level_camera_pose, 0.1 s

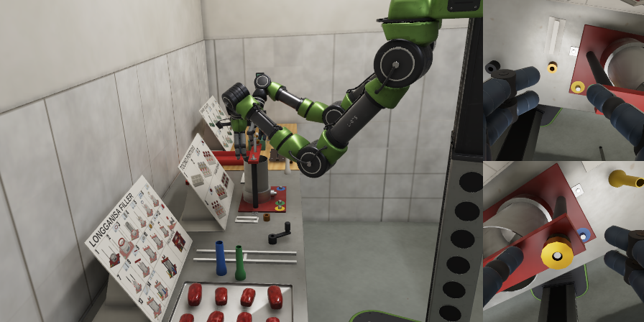R 42 524 1629, 0 100 0, 52 0 85, 69, tips 0 -44 145, 12 43 147, -12 43 147. L -26 492 1381, 2 100 -1, 3 1 100, 40, tips 0 29 146, 12 -28 147, -12 -28 147. Base. Camera 1567, -2 36 93, 100 5 0
R510631657500600500552500585069t500500500i500500500m500500500 L494623595502600499503501600040t500500500i500500500m500500500 B500500500

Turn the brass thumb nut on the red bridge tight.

R511631659500600500552500585070 Lt500499500m500499501
